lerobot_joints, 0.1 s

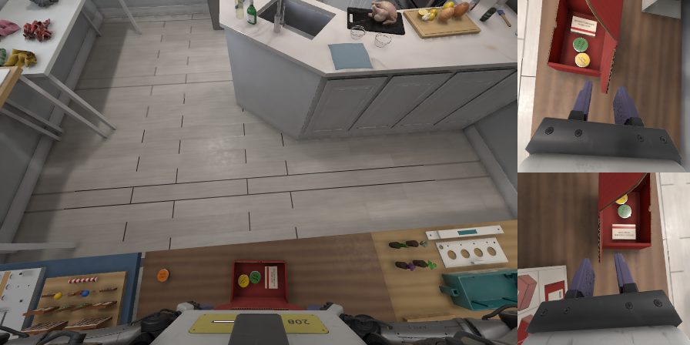R joints -1 69 -103 131 -32 -26 13, -29 -189 219, 1 64 -77, 98 14 13, 35. L joints -20 67 -79 131 -10 -23 0, -28 180 215, -2 -64 -77, -100 1 2, 36. Torso joints 631. Base. Head 0 69. Camera 216 0 954, 36 0 -93, 0 -100 0
{"right_j1.pos": -1.0, "right_j2.pos": 68.5, "right_j3.pos": -102.6, "right_j4.pos": 131.0, "right_j5.pos": -31.8, "right_j6.pos": -25.6, "right_j7.pos": 13.4, "right_grip.pos": 37, "left_j1.pos": -19.9, "left_j2.pos": 67.0, "left_j3.pos": -79.3, "left_j4.pos": 130.7, "left_j5.pos": -9.9, "left_j6.pos": -23.1, "left_j7.pos": -0.1, "left_grip.pos": 38, "t1.pos": 631.1, "forward.pos": 0.0, "left.pos": 0.0, "turn_left.pos": 0.0, "pan.pos": 0.1, "tilt.pos": 68.7}

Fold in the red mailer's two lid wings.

{"right_j1.pos": -2.6, "right_j2.pos": 68.1, "right_j3.pos": -100.1, "right_j4.pos": 130.4, "right_j5.pos": -27.9, "right_j6.pos": -24.3, "right_j7.pos": 21.0, "right_grip.pos": 38, "left_j1.pos": -19.9, "left_j2.pos": 66.9, "left_j3.pos": -79.3, "left_j4.pos": 130.6, "left_j5.pos": -9.9, "left_j6.pos": -23.1, "left_j7.pos": -0.1, "left_grip.pos": 38, "t1.pos": 631.1, "forward.pos": 0.0, "left.pos": -0.1, "turn_left.pos": 0.0, "pan.pos": 0.2, "tilt.pos": 68.6}
